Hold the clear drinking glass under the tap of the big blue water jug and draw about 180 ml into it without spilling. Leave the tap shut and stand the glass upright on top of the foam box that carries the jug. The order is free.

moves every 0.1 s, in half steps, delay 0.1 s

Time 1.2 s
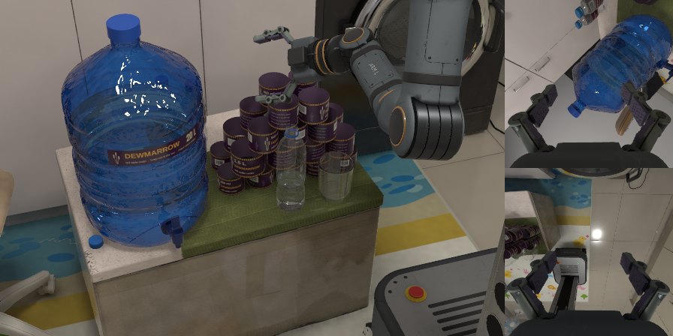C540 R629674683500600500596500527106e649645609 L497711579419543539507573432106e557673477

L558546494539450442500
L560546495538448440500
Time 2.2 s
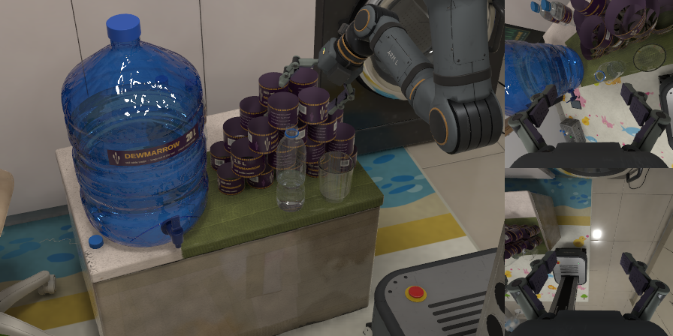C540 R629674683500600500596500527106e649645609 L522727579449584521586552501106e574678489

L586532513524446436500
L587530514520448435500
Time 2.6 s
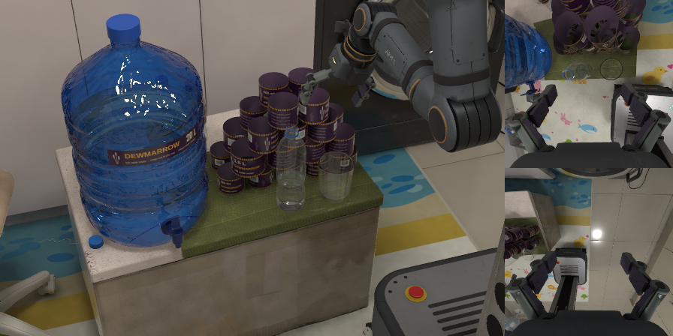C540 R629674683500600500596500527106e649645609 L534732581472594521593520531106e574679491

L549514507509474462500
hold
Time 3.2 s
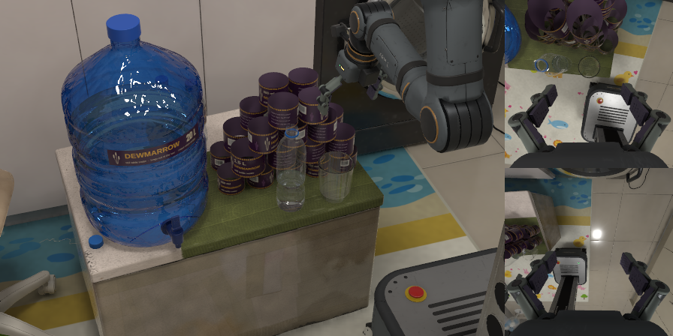C540 R629674683500600500596500527106e649645609 L542734583488597523589500545106e571679491

hold
R500506497 L500506497
R500518497e500512503 L500518497e501518504
R500536497e500530503 L502536499e501536504
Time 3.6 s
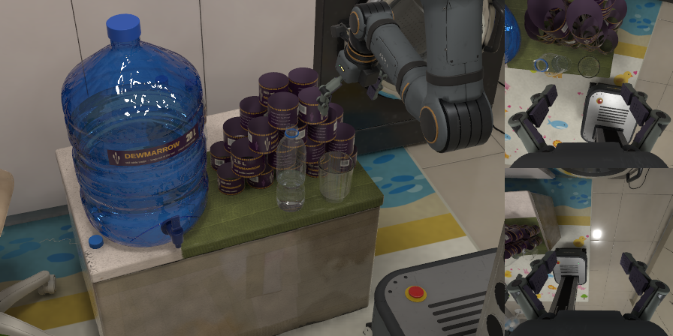C540 R629674683500600500596500527106e649645609 L542734583489597523589500545106e571679491

R500556497e498548501 L500556500e501552504
R500568500e500556500 L500568500e501560504
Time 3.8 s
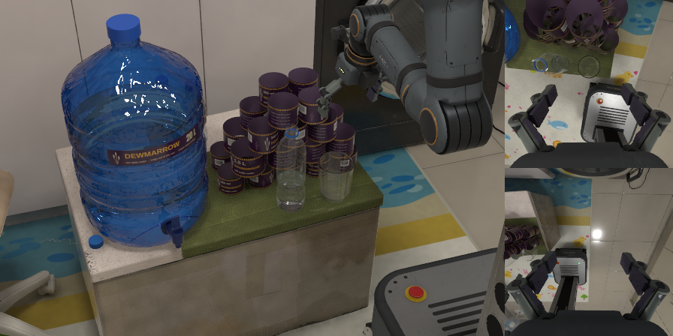C540 R629676683500600500596500527106e649647609 L542736583488597523589500545106e571681491

R500570500e500560500 L500570500e500562503
R500568497e498560501 L499568498e500562503
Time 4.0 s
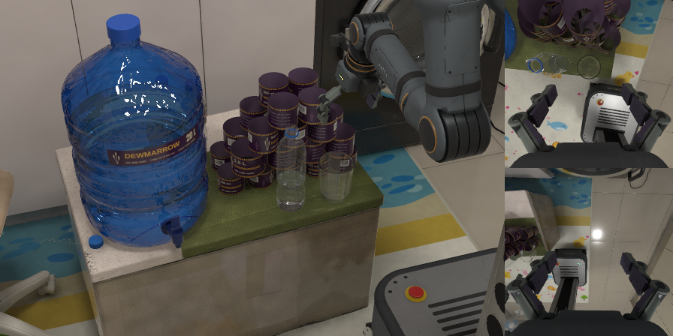C540 R629681683500600500596500527106e649651609 L542740583488597523589500545106e571685491

R500564497e500558500 L500566497e500562503
R500560497e500556503 L500562497e500562503
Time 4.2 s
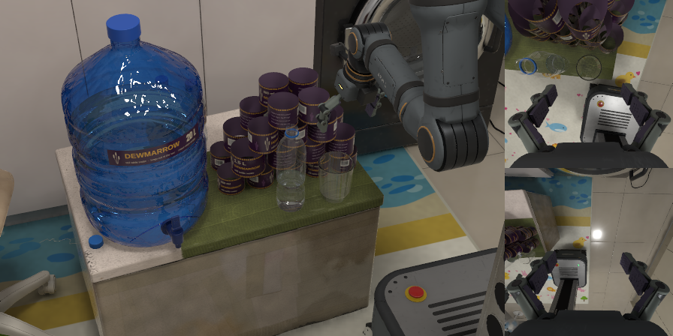C540 R629686683500600500596500527106e649656609 L542746583488597523589500545106e571690491

R502556499e500554503 L502558499e501562504
R502546499e500550506 L500546500e501560504
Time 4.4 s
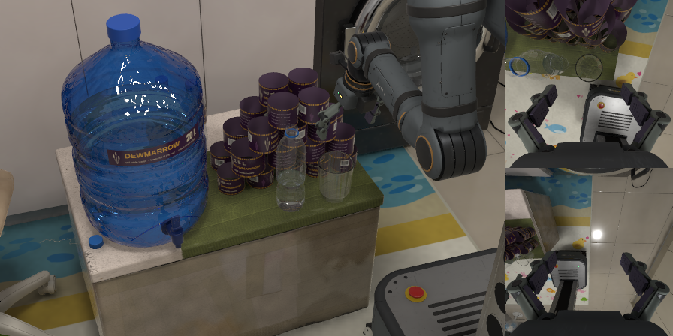C540 R629691683500600500596500527106e649661609 L542750583488597523589500545106e571694491

R502530499 L500530500
hold
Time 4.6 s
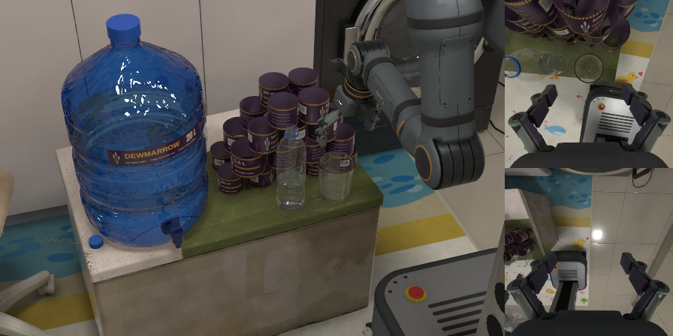C540 R629695683500600500596500527106e649665609 L542754583488597523589500545106e571699491

hold
hold
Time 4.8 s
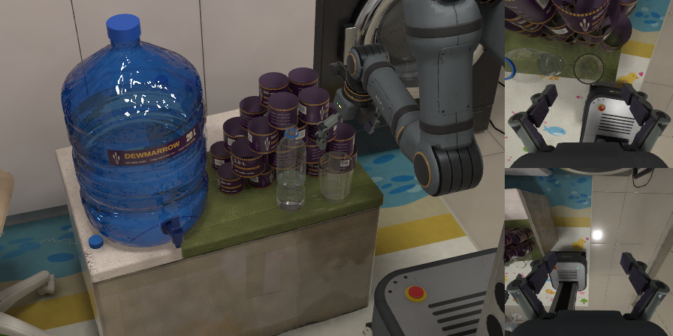C540 R629696683500600500596500527106e649667609 L542756583488597523589500545106e571702491

hold
L500522503500500500491
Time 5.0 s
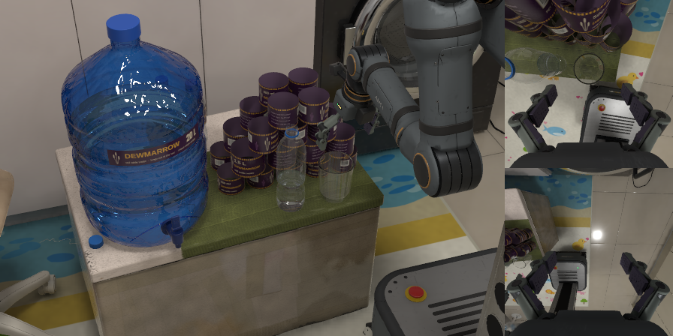C540 R629696683500600500596500527106e649667609 L542756583488597523589500545106e571702491

L497540508
L495562512
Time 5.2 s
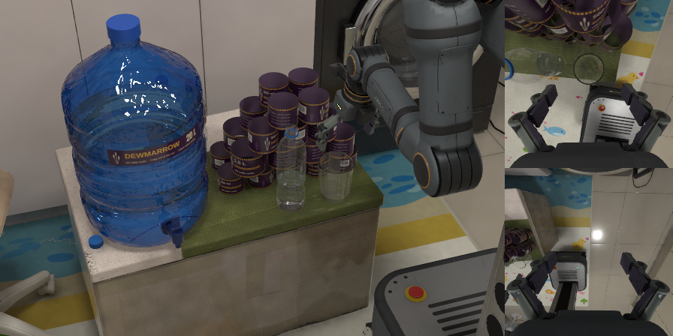C540 R629697683500600500596500527106e649667609 L542757583489597523589500545106e571702491

L490576516
L492584518
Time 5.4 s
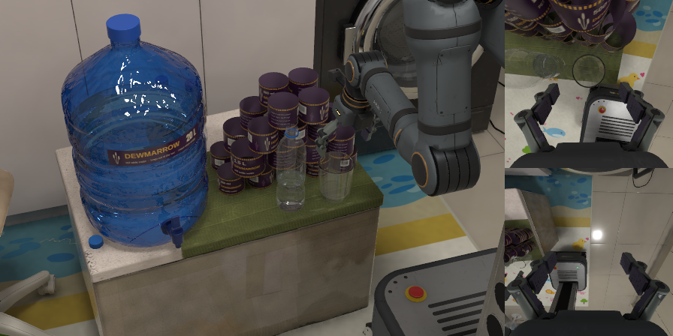C540 R629697683500600500596500527106e649667609 L542762584489597523589500545097e570702492

L490586516
L490578516
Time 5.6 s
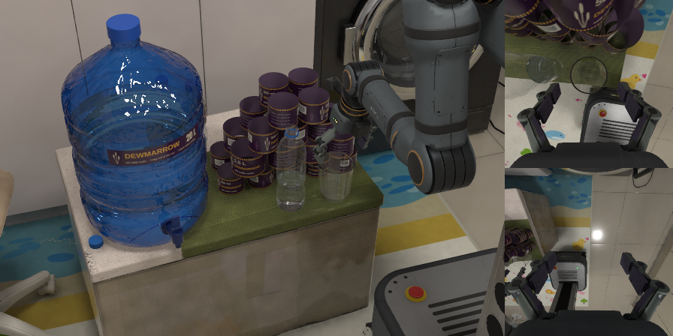C540 R629697683500600500596500527106e649667609 L541768585489597523589500545097e569703494

L493568514
L495556512
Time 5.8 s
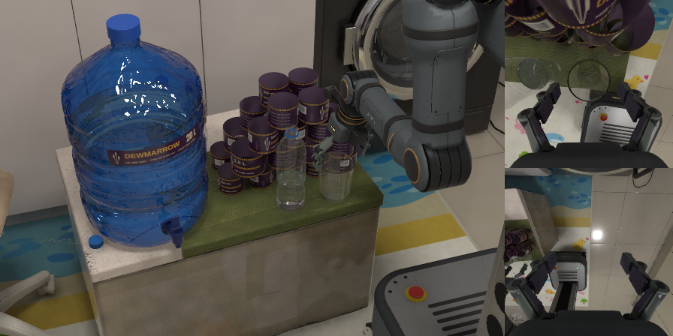C540 R629697683500600500596500527106e649667609 L540774587489597523589500545097e568704496

L497544508
L497528505
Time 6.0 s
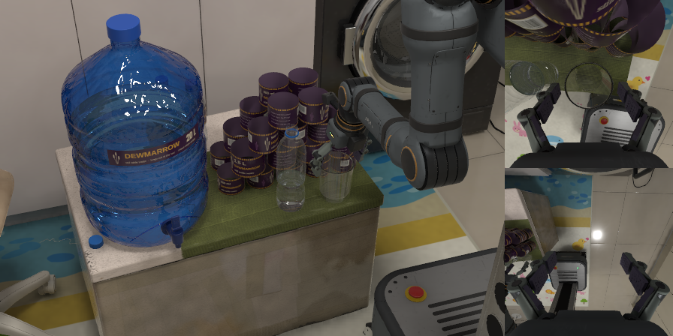C540 R629697683500600500596500527106e649667609 L540778588489597523589500545097e568704498

hold
hold
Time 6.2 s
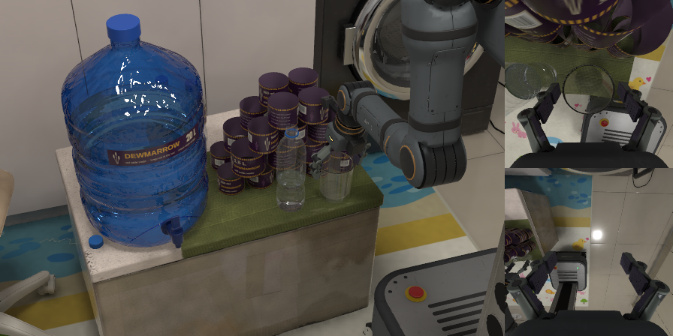C540 R629697683500600500596500527106e649667609 L539780588489597523589500545097e567705500

L500504500500500500460
L502502499500500500460
L502502499500500500460
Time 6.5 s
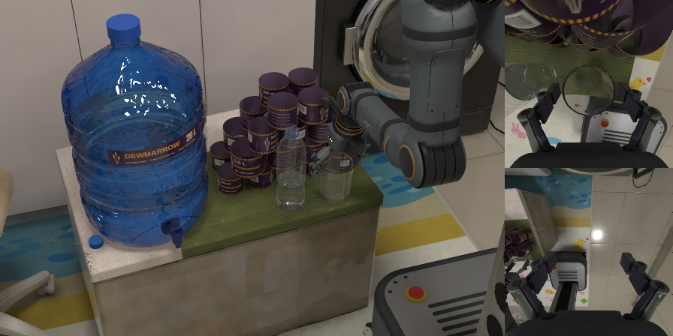C540 R629697683500600500596500527106e649667609 L539781588489597523589500545097e567705500

hold
L500502500500500500460
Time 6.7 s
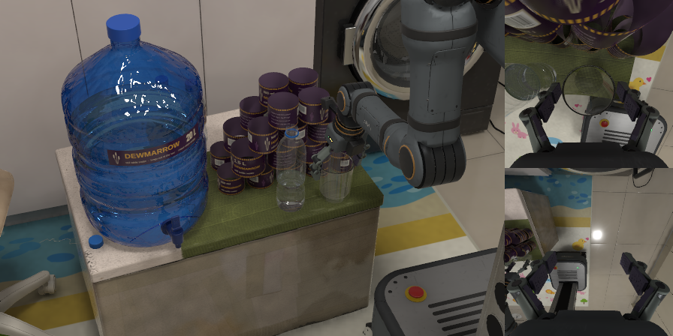C540 R629697683500600500596500527106e649667609 L539781588489597523589500545091e567705500

L500502500500500500460
L500502500500500500490
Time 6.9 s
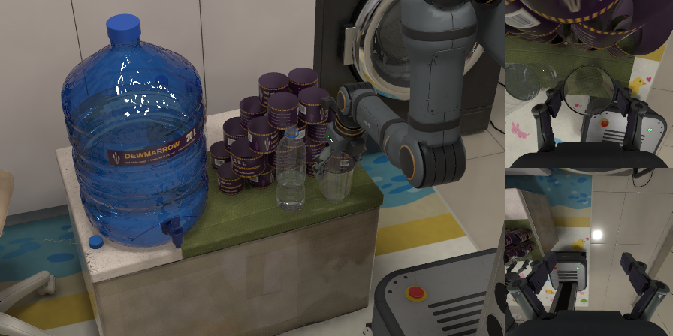C540 R629697683500600500596500527106e649667609 L539781588489597523589500545078e567705500

L500502500500500500490
L500502500500500500490
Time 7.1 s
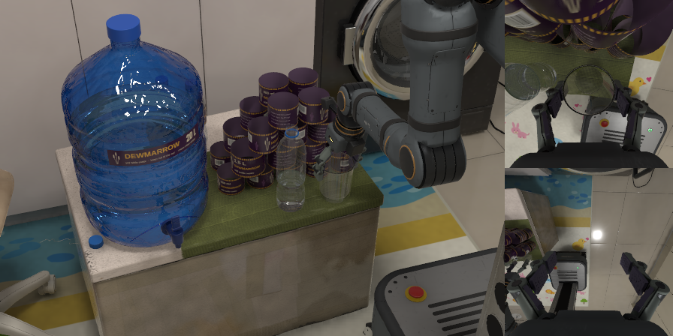C540 R629697683500600500596500527106e649667609 L539781588489597523589500545078e567705500

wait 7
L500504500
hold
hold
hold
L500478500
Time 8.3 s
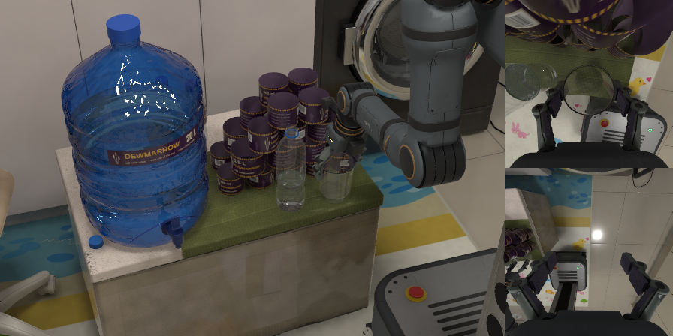C540 R629697683500600500596500527106e649667609 L539781588489597523589500545078e567705500

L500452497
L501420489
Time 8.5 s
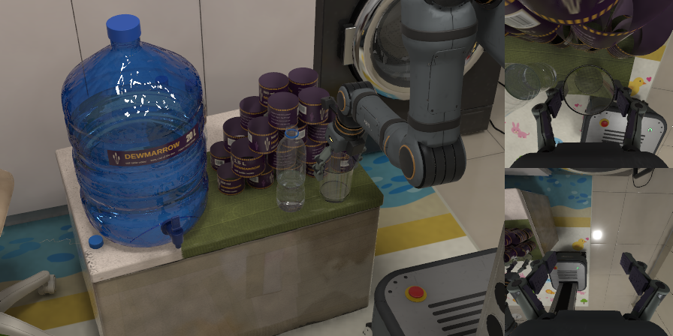C540 R629697683500600500596500527106e649667609 L539780589489597523589500545078e567705500

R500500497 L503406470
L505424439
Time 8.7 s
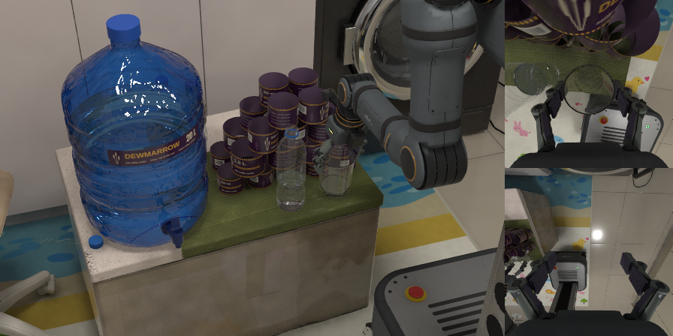C540 R629697683500600500596500527106e649667609 L539776588489597523589500545079e567704498

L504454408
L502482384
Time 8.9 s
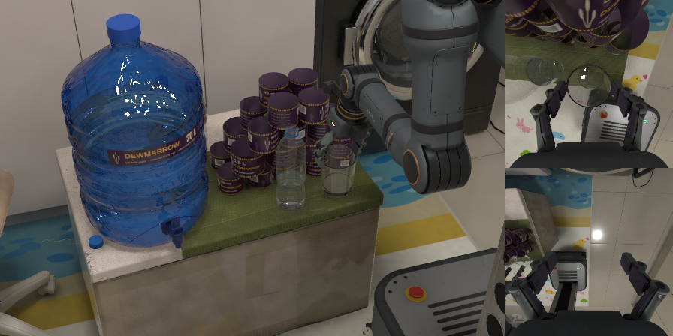C540 R629697683500600500596500527106e649667609 L540767584488597523589500545080e568703494

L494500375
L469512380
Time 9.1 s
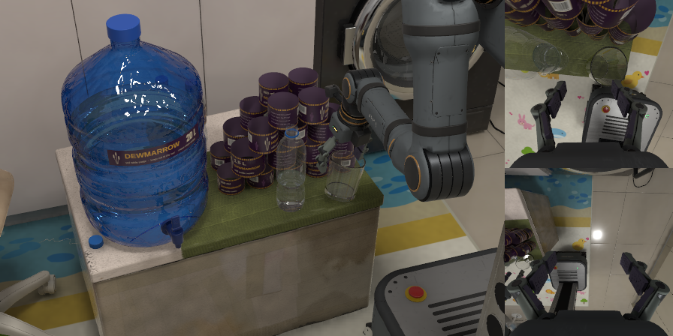C540 R629697683500600500596500527106e649667609 L540766575488597523589500545079e566700486

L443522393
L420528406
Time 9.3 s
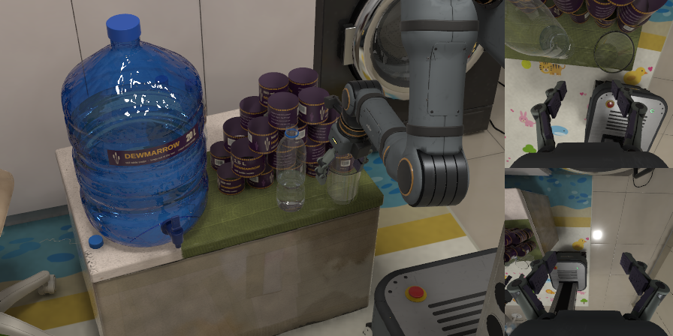C540 R629697683500600500596500527106e649667609 L538767566488597523589500545079e562695477

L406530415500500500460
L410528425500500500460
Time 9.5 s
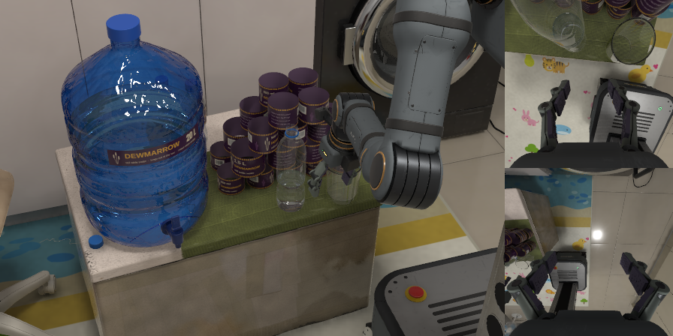C540 R629697683500600500596500527106e649667609 L532769559488597523589500545068e550689471

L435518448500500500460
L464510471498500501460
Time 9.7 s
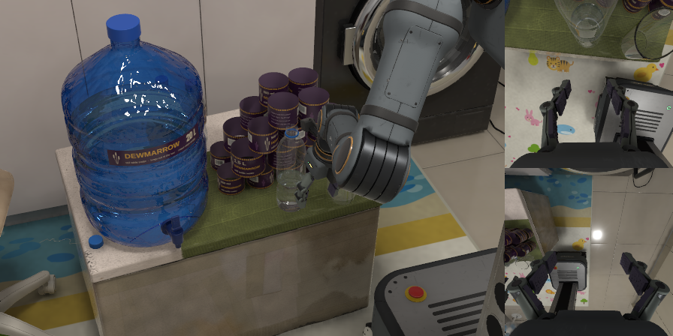C540 R628697683500600500596500527106e649667609 L525771553489597523589500545060e537682468

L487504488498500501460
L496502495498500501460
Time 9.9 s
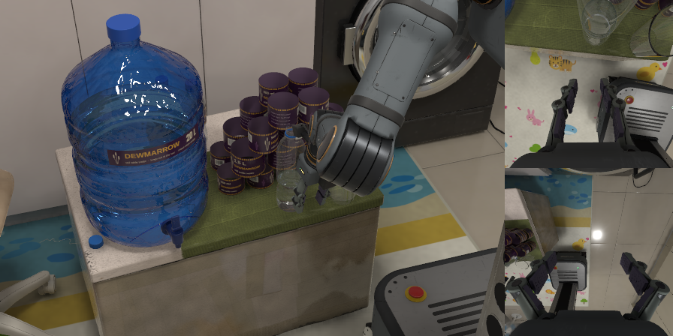C540 R628697683500600500596500527106e649667609 L522772551489597523589500545034e531678467

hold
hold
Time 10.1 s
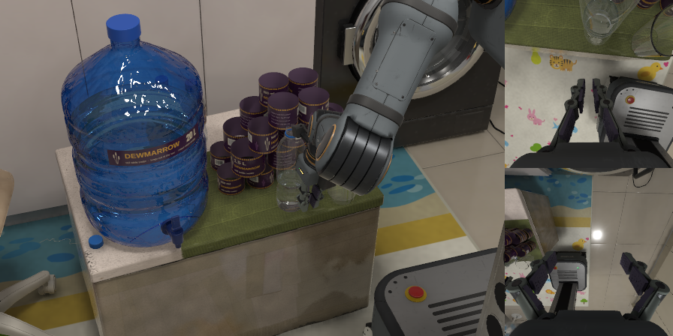C540 R628697683500600500596500527106e649667609 L522772551488597523589500545006e530677467

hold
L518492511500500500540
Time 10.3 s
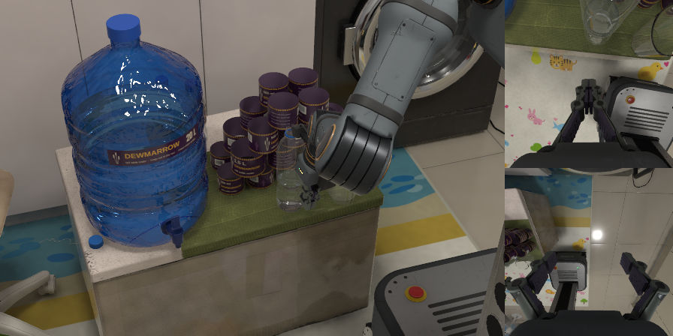C540 R628697683500600500596500527106e649667609 L522772551488597522589500545000e530677467

L538480525500500500540
L562464544501502502540
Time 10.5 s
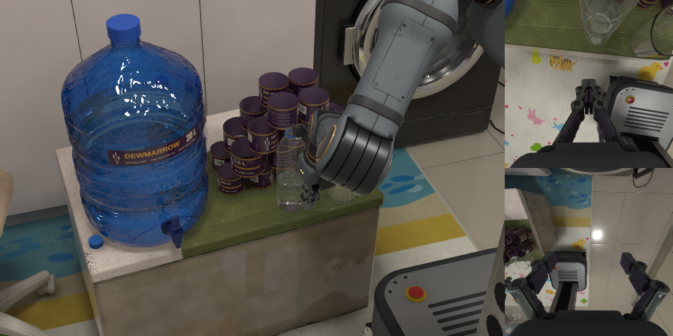C540 R628697683500600500596500527106e649667609 L522771551488597522589500545000e530678467

L581454559501502502540
L589450574501502502540
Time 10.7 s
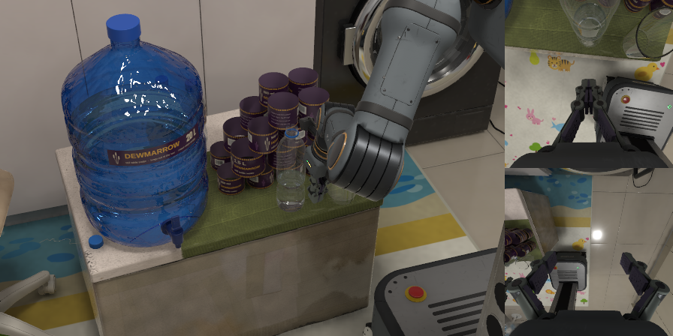C540 R628697683500600500596500527106e649667609 L527768555488597523589500545000e535680467

L589450586502502499540
L579458601502500499540
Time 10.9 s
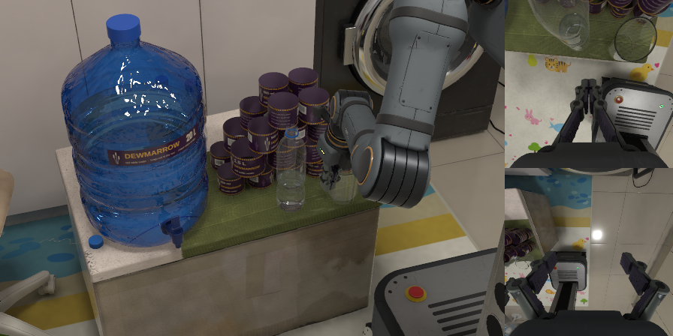C540 R628697683500600500596500527106e649667609 L532765559488597523590501544000e545686468

L567468612502500499540
L551478607500500500540
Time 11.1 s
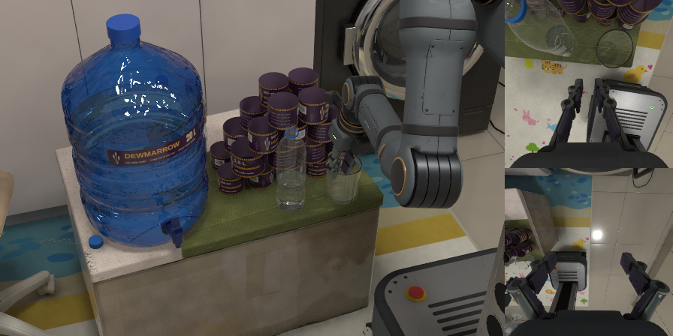C540 R629697683500600500596500527106e649667609 L540761568488596524590500544028e558693473

L538488592500500500540
L523494562500500500540
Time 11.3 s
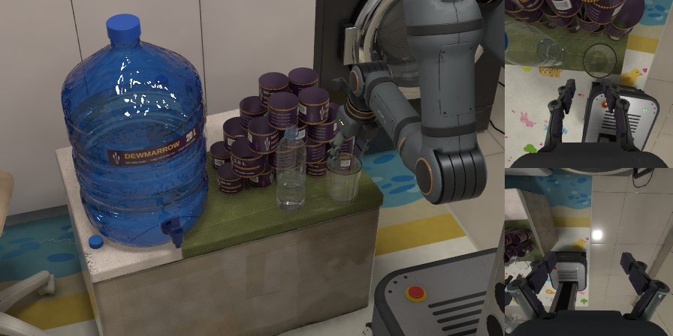C540 R629697683500600500596500527106e649667609 L543760576488597523590500544056e570698483

L512496535500500500540
L505498514502500499529
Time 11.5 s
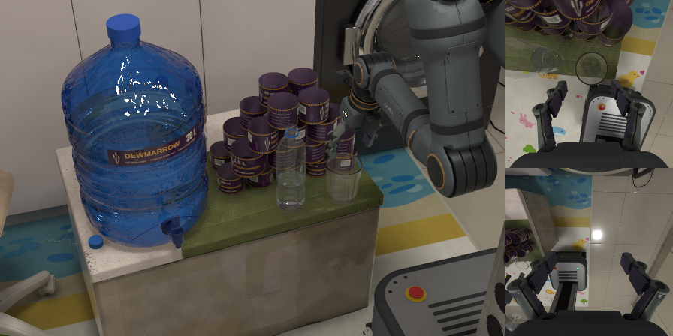C540 R629697683500600500596500527106e649667609 L545759581488597523590500544084e576700490

L503500503
hold
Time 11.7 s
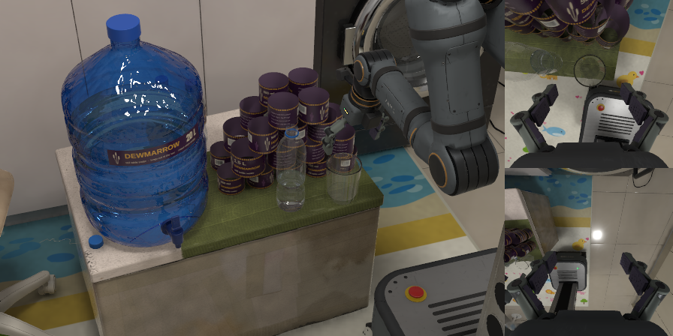C540 R629697683500600500596500527106e649667609 L545759582488597523590500544106e577701492

L502502499500500500500
hold
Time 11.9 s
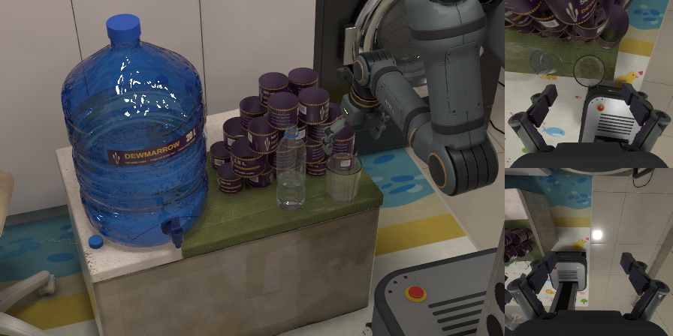C540 R629697683500600500596500527106e649667609 L545759582489597524590500544106e577701491

hold
hold
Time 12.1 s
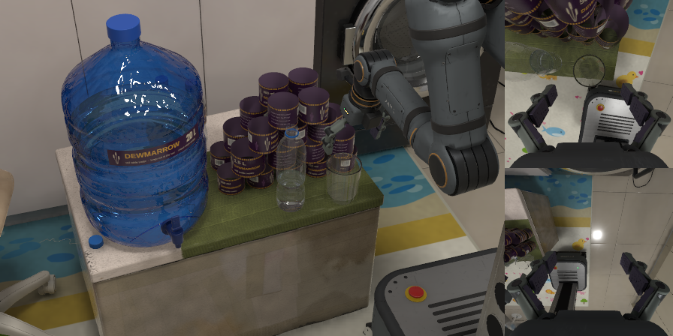C540 R629697683500600500596500527106e649667609 L545759582488597523590500544106e577701492

L498524504500500500491
L495548510
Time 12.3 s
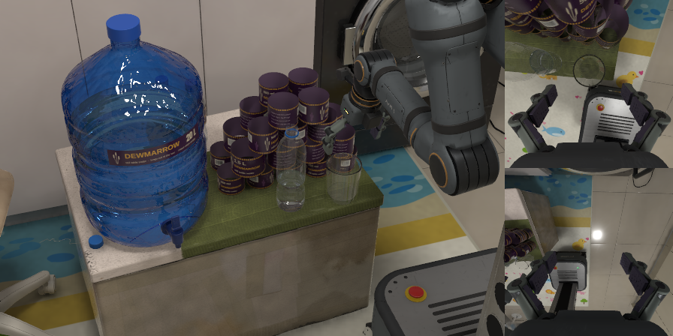C540 R629697683500600500596500527106e649667609 L546759582488597523590500544106e577701492

L492574515
L490586519
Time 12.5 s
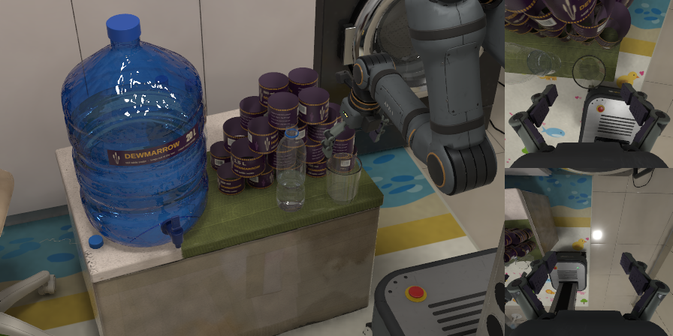C540 R629697683500600500596500527106e649667609 L545762583488597523590500544103e577701492

L492588518
L492582518
